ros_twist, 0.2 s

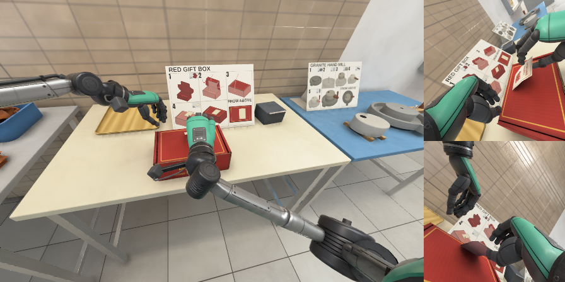R 556 -61 169, 78 -14 -60, 61 -2 79, 18, tips 15 29 125, 21 62 125, 4 62 126, -12 63 122, -27 65 110. L 627 57 168, 16 -20 -97, -57 78 -25, 8, tips 15 -35 124, 21 -58 125, 4 -58 126, -12 -59 122, -28 -61 109. Base. Head -12 32. Camera 159 -18 469, 73 -18 -66, -21 -98 3

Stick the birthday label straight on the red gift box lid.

right_twist: {linear: {x: -0.021, y: -0.003, z: -0.028}, angular: {x: 0.00, y: 0.00, z: 0.00}}
right_gripper: {position: 0.018}
right_thumb: {thumb_x: -0.001, thumb_y: -0.005, thumb_z: 0.000}
right_index: {index_x: 0.000, index_y: 0.000, index_z: 0.000}
right_middle: {middle_x: 0.000, middle_y: 0.000, middle_z: 0.000}
right_ring: {ring_x: 0.000, ring_y: 0.000, ring_z: 0.000}
right_little: {little_x: 0.000, little_y: 0.000, little_z: 0.000}
left_twist: {linear: {x: 0.003, y: -0.061, z: -0.007}, angular: {x: 0.00, y: 0.00, z: -0.09}}
left_gripper: {position: 0.008}
left_thumb: {thumb_x: 0.000, thumb_y: 0.000, thumb_z: 0.000}
left_index: {index_x: 0.000, index_y: 0.000, index_z: 0.000}
left_middle: {middle_x: 0.000, middle_y: 0.000, middle_z: 0.000}
left_ring: {ring_x: 0.000, ring_y: 0.000, ring_z: 0.000}
left_little: {little_x: 0.000, little_y: 0.000, little_z: 0.000}
cmd_vel: {linear: {x: 0.000, y: 0.000}, angular: {z: 0.00}}
head: {pan: 0.00, tilt: 0.00}
